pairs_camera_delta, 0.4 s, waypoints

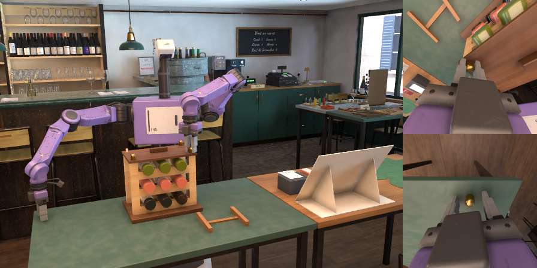R -692 355 1617, 2 98 22, -54 -17 83, 56. L -45 68 1641, 2 97 23, -88 -9 47, 21. Base. Camera 1507, -2 -98 -22

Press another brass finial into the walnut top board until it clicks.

R: position x=+0 y=+1 z=+0 grip=-41 | L: position x=+0 y=-3 z=-1 rotation rx=-0.2 ry=+0.1 rz=-0.3 grip=+17 | base forward=+0 left=+0 turn_left=+0.0
